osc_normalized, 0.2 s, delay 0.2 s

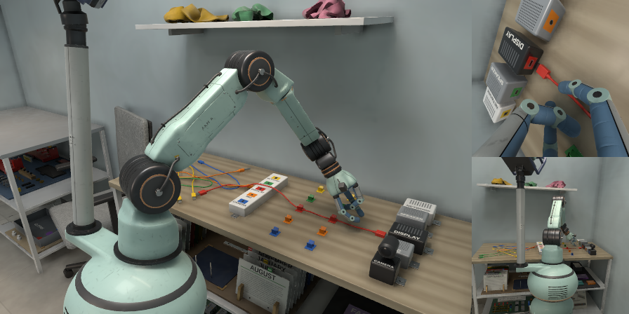R 464 -357 55, 1 -64 -77, 0 77 -64, 32, tips 0 28 102, 19 11 147, -19 11 147. Base. Camera -478 -604 622, 73 57 -37, 60 -80 -3

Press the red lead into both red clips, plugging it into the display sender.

[0.003, -0.071, -0.019, 0.000, 0.000, 0.000, 0.53, 0.000, 0.000, 0.000, 0.000, 0.000, 0.000, 0.000, 0.000, 0.000, 0.000, 0.000, 0.000]
